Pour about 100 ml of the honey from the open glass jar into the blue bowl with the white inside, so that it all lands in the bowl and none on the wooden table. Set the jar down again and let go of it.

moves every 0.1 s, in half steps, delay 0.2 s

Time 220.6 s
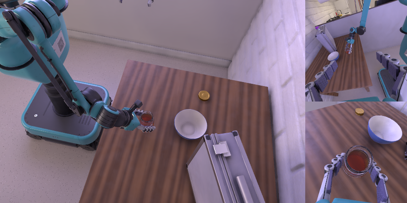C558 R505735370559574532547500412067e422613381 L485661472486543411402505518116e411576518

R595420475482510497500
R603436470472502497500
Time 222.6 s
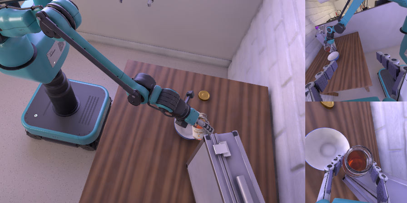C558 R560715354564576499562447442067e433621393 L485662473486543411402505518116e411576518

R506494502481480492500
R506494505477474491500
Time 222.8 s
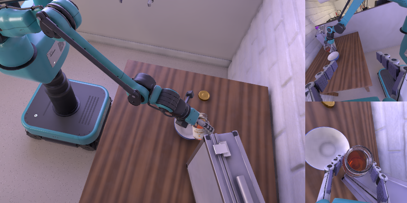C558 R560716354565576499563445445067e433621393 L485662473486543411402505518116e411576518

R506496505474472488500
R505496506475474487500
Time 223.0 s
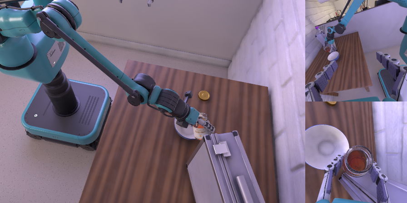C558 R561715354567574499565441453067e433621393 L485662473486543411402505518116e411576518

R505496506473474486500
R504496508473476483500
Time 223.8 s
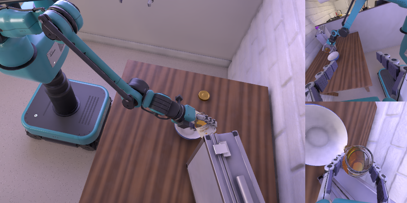C558 R564717356580560499560420494067e434623393 L485662473486543411402505518116e411576518

R501494508473484476500
R499490509474486474500
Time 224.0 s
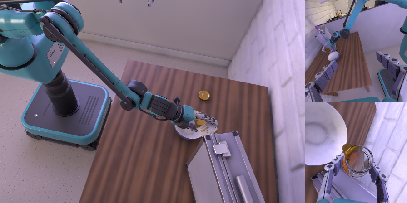C558 R565717357584554499554416503067e434624392 L485662473486543411402505518116e411576518

R496486512476488475500
R495486511481492479500
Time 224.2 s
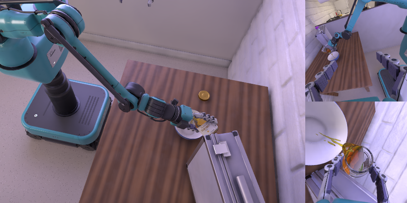C558 R565717358588548499548413512067e434625392 L485662473486543411402505518116e411576518

R494486508486494485500
hold
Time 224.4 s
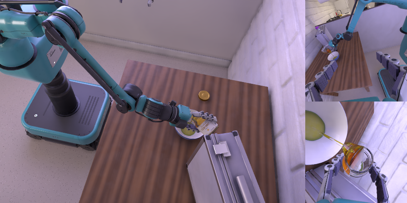C558 R565716358591541499541411520067e435626392 L485662473486543411402505518116e411576518

R495492504495498496500
R496494502
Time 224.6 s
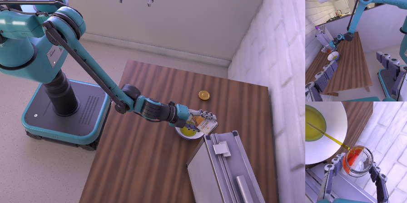C558 R565715359593538499537410523067e435627392 L485662473486543411402505518116e411576518

hold
hold
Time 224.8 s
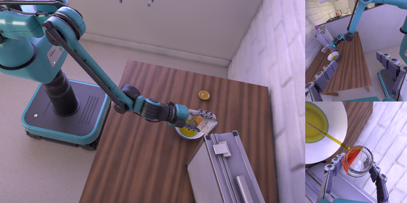C558 R564715359593537499536410525067e435627391 L485662473486543411402505518116e411576518

hold
hold
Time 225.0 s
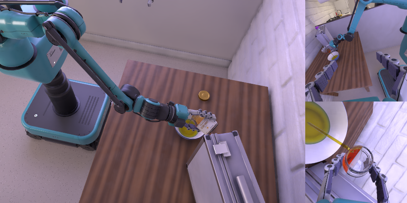C558 R564715359593537499536410525067e435627392 L485662473486543411402505518116e411576518

hold
hold
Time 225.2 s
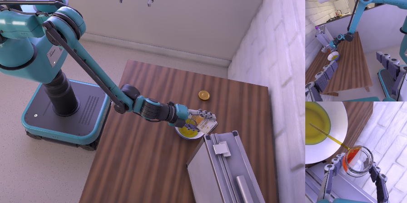C558 R564715359593537499536410525067e435627392 L485662473486543411402505518116e411576518

hold
hold
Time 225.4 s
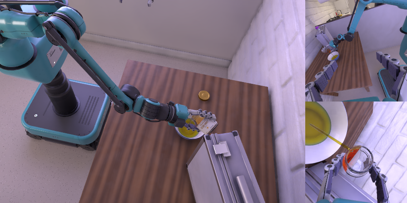C558 R564715359593537499536410525067e435627392 L485662473486543411402505518116e411576518

hold
hold
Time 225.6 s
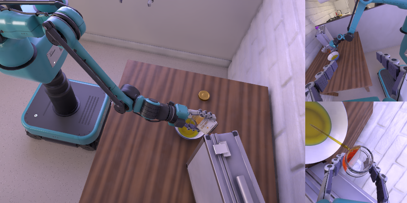C558 R564715359593537499536410525067e435627392 L485662473486543411402505518116e411576518

hold
hold
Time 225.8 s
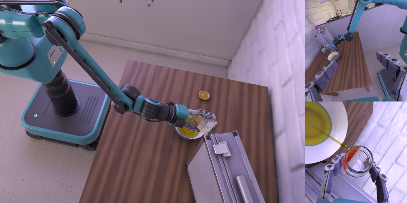C558 R564715359593537499536410525067e435627392 L485662473486543411402505518116e411576518

hold
hold
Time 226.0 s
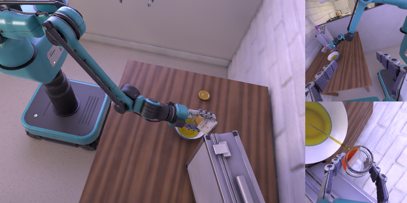C558 R564715359593537499536410525067e435627392 L485662473486543411402505518116e411576518

hold
hold
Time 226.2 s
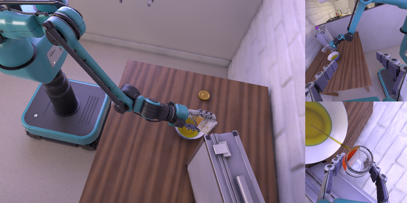C558 R564715359593537499536410525067e435627392 L485662473486543411402505518116e411576518

hold
hold
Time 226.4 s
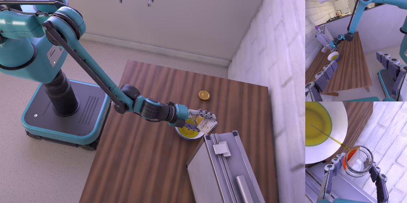C558 R564715359593537499536410525067e435627392 L485662473486543411402505518116e411576518

hold
hold
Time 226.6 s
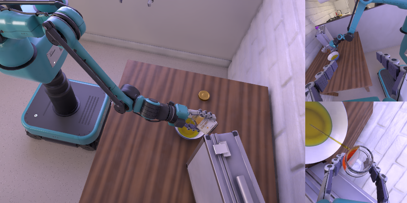C558 R564715359593537499536410525067e435627392 L485662473486543411402505518116e411576518

hold
hold
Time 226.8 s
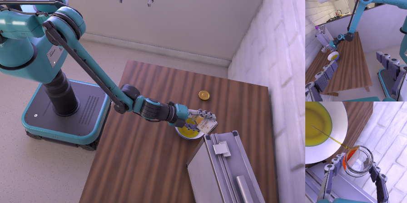C558 R564715359593537499536410525067e435627392 L485662473486543411402505518116e411576518

hold
hold
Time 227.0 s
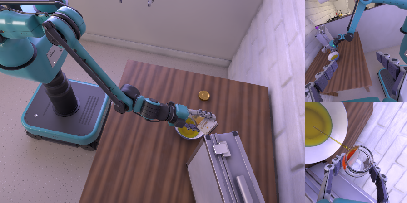C558 R564715359593537499536410525067e435627392 L485662473486543411402505518116e411576518

hold
hold
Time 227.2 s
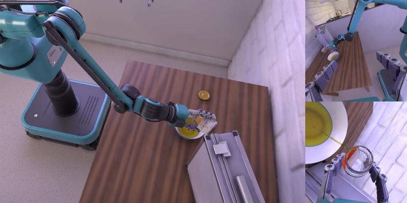C558 R564715359593537499536410525067e435627392 L485662473486543411402505518116e411576518

hold
hold
